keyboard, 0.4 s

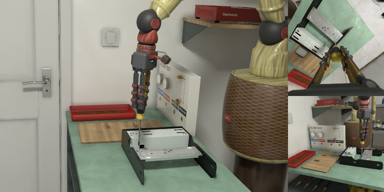R 10 373 1231, -4 100 0, -49 -2 -87, 31. Camera 620, 1 27 96, 100 -5 0

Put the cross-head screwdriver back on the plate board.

> d5 s1 q5 x9
